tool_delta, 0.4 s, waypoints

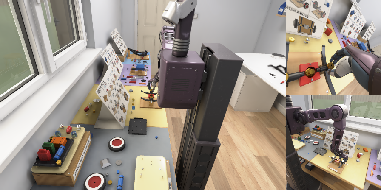R 88 642 1189, 0 100 0, -67 0 74, 20, tips 11 23 104, 20 55 105, 5 56 105, -9 36 47, -18 35 43. Base. Camera 734, 2 50 86, 100 -3 0

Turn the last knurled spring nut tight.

R500500500499500423499t500500500i500500500m500501500r501499501l500500500 B500500500
